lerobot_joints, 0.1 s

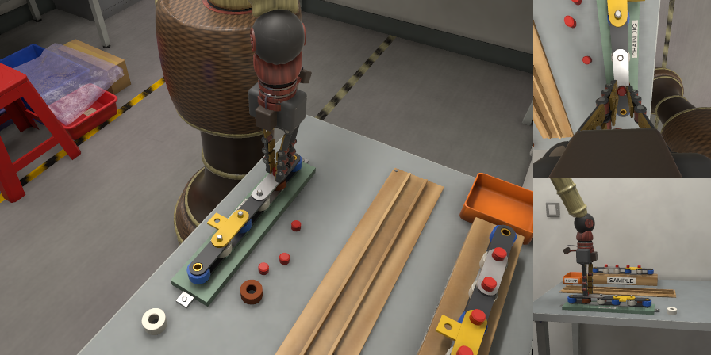R joints 58 17 37 97 0 29 43, 303 -429 858, 0 0 -100, -98 19 0, 17. Torso joints 235. Base. Camera 531 -1027 1481, -27 64 -72, 93 37 -1
{"j1.pos": 57.6, "j2.pos": 16.5, "j3.pos": 37.5, "j4.pos": 97.0, "j5.pos": 0.1, "j6.pos": 29.1, "j7.pos": 43.5, "grip.pos": 13, "t1.pos": 235.1, "forward.pos": 0.0, "left.pos": 0.0, "turn_left.pos": 0.0}

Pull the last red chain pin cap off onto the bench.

{"j1.pos": 57.6, "j2.pos": 16.0, "j3.pos": 37.2, "j4.pos": 97.2, "j5.pos": 0.2, "j6.pos": 29.6, "j7.pos": 43.4, "grip.pos": 6, "t1.pos": 235.2, "forward.pos": 0.0, "left.pos": 0.0, "turn_left.pos": 0.0}
